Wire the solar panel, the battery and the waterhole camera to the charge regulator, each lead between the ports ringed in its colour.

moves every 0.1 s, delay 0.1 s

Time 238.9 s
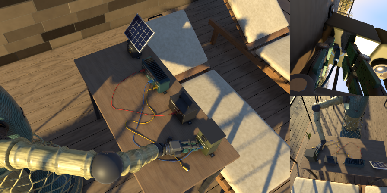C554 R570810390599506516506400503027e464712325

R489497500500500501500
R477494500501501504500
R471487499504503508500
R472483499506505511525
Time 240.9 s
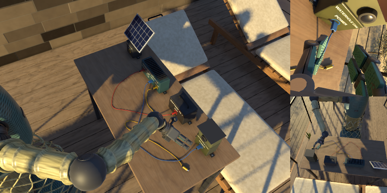C554 R553789384570568478537439430052e453688312

R498496493510516502500
R497498493510516501500
R496498492510516500500
R496499493510516499500
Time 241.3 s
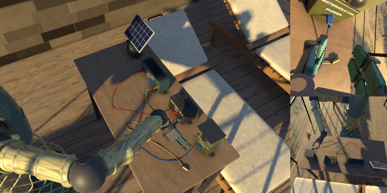C554 R552787381562574474520452414052e453689310

R495500493510516498500
R495501493509516497500
R494501493509516495500
R493502493508516494500
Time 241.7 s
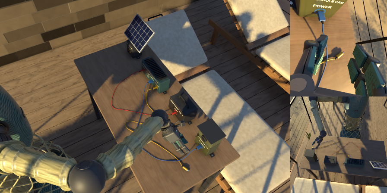C554 R550787378557577471497466406052e453691307

R493504493508516493500
R493505493508516493500
R494507492507515492500
R494508491506515491500
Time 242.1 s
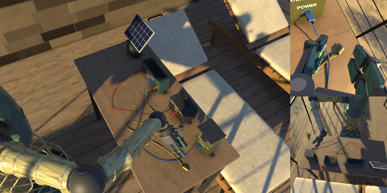C554 R547789375557575467471480406052e453693305

R495511492505515490500
R496513492503515489500
R498515492501513488500
R500517492500511488500
